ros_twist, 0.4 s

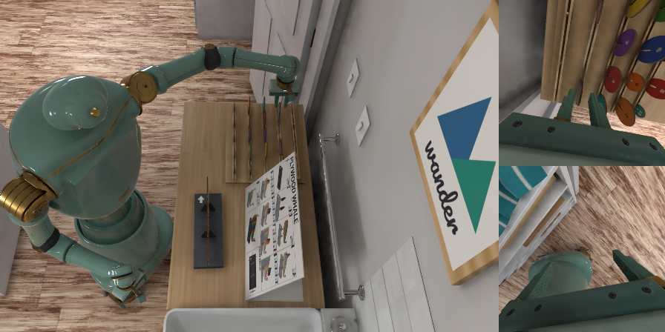R 320 -221 610, 0 0 -100, 0 -100 0, 110. L 437 639 917, 0 0 -100, -84 -54 0, 26. Base. Camera 842 -410 2200, -24 48 -85, 85 52 5

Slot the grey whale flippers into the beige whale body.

right_twist: {linear: {x: 0.000, y: 0.000, z: 0.000}, angular: {x: 0.00, y: 0.00, z: 0.00}}
right_gripper: {position: 0.110}
left_twist: {linear: {x: 0.003, y: -0.002, z: -0.065}, angular: {x: 0.00, y: 0.00, z: 0.00}}
left_gripper: {position: 0.026}
cmd_vel: {linear: {x: 0.000, y: 0.000}, angular: {z: 0.000}}
